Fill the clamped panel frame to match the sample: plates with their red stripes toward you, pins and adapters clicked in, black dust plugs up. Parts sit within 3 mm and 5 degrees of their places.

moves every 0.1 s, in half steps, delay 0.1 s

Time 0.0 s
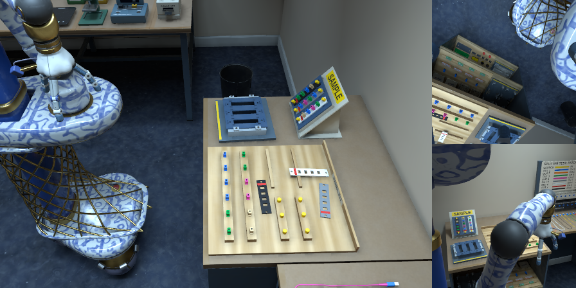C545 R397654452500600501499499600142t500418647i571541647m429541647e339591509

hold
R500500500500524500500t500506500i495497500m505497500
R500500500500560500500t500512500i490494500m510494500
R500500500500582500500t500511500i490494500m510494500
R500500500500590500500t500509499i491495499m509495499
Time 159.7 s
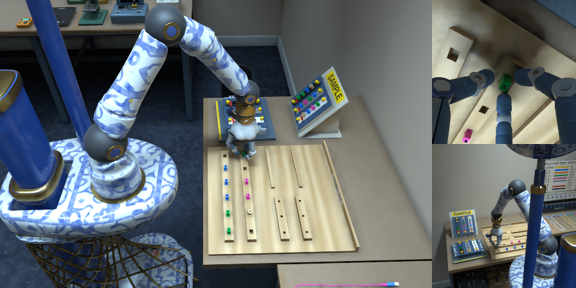C545 R520729469500600500600500500026t500479647i519511647m482510646e468605455

Rt500504500i498498500m502499500
Rt500506500i496497500m504498500
Rt500506500i496497500
Rt500506500i495498500m504498500
Rt500506500i495498500m504497500
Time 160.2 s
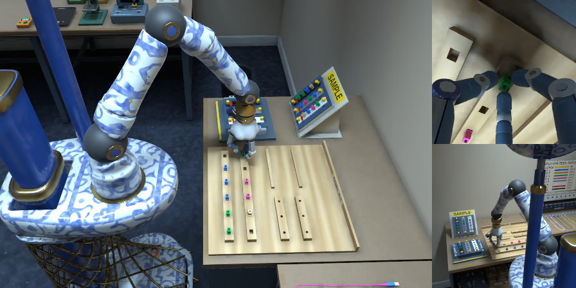C545 R520729469500600500600500500018t500485647i516509647m485509646e468605455

Rt500506500i495498500m504497500
Rt500506500i495497500m502499500
Rt500503498i496498498m504498498
Rt500506496i492495495m508496495
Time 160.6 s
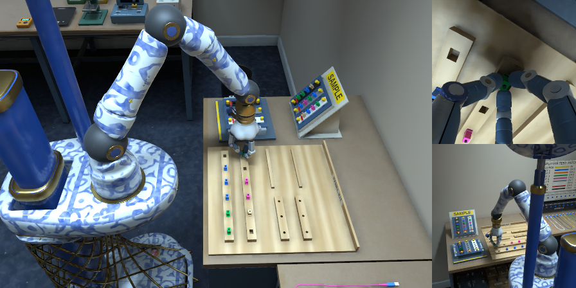C545 R519729469500600500600500500010t500490648i512507648m487508647e467605455

Rm508495495
Rt500505497m507496496
Ri493496496
hold
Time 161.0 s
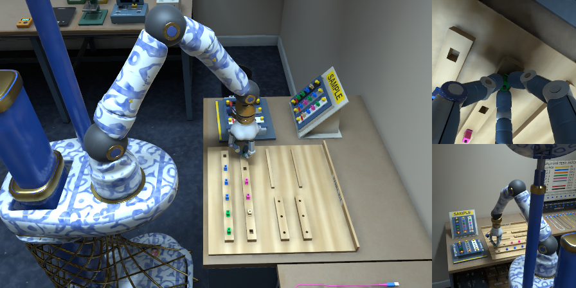C545 R520729469500600500600500500009t500490647i512507647m488507646e468605455

hold
R500482500
R499462502
R498444516
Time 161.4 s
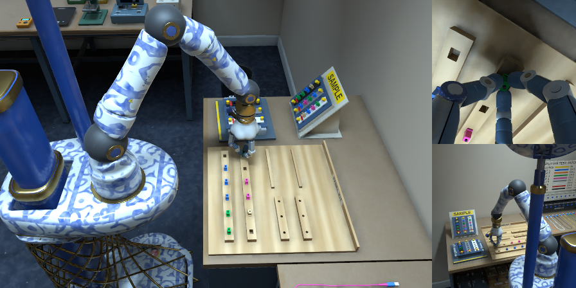C545 R520726469500600500600500500009t500490647i512507647m488507646e465603454

R498438535
R495448566500498500500
R492464593
R490480605501498498500e486514546
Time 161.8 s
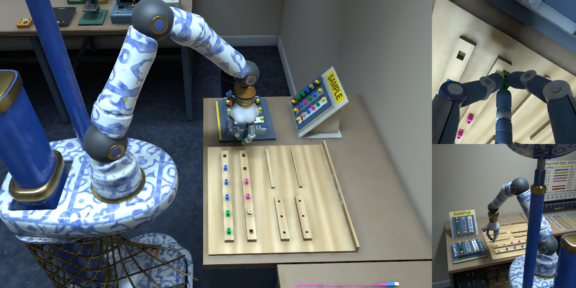C545 R519715477501600500600499501009t500490647i512507647m488507646e460600454

R491492609
R491498609501498498500
R491500609
R490502607501498498500
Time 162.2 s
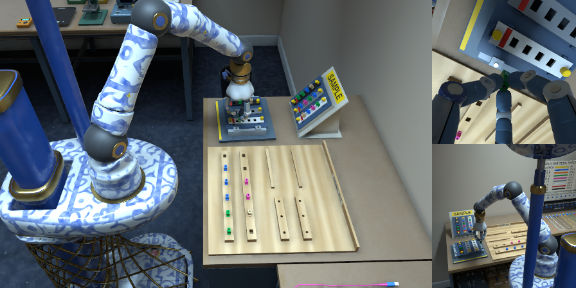C545 R517712501502600499600498502009t500490647i512507647m488507646e458605465

R492502601
R493504591503498499500
R493508578i492497496
R494514559
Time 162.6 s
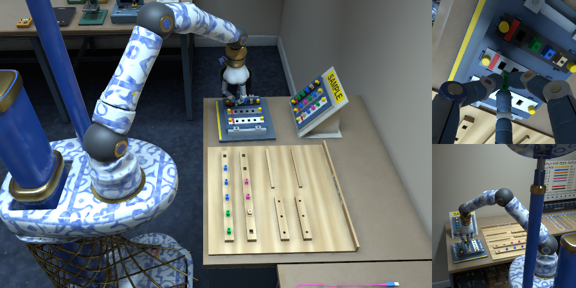C545 R515713523502600499600498503009t500490647i512507647m488507646e459613476

R496520541
R499522521
R500520506
R501512498501500498500
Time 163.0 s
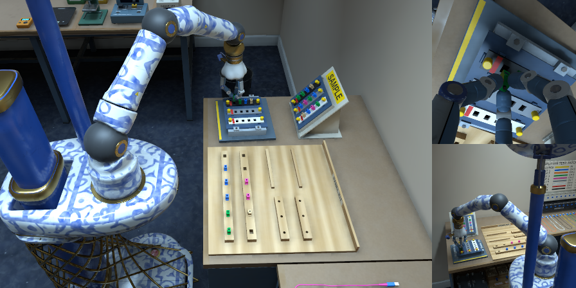C545 R514717533502600500600498503009t500490646i512507647m488507646e460620482

R501504498
hold
hold
R500498500502492501500
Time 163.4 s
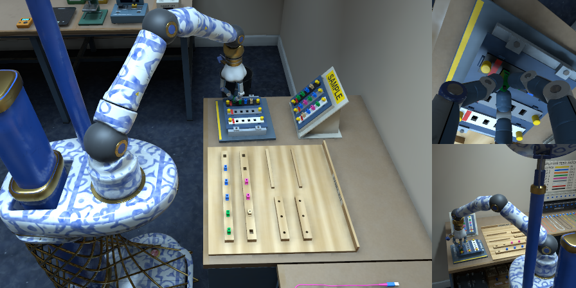C545 R514719533503600500600497503009t500490646i511507647m488507646e460620482

R502500501501488503500m508498497
R502500501499492502500
R500502500
R498504499
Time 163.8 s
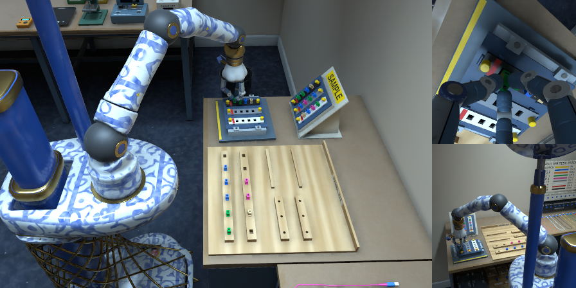C545 R515719533502600500600498509009t500490646i512507647m488508647e461620482

R498506499
R500506500
R500504500
R500504500
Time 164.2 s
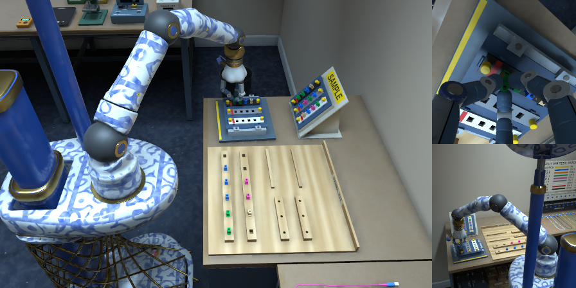C545 R514720533502600500600498509009t500491646i512507646m488508647e461621482

hold
hold
R500496500
R500492500
R500492500
